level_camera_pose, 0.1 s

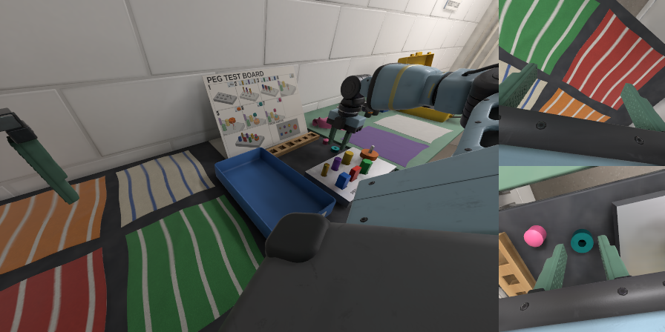R 341 337 587, 0 100 1, 56 1 -83, 42. L -231 131 80, 0 100 0, -58 0 -81, 110. Base. Head -54 37. Camera 370, 0 60 80, 100 0 0
R585584397500600501556501417042 L442533270500600500442500419110 B500500500 E500500

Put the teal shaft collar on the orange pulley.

R586587397 E501500
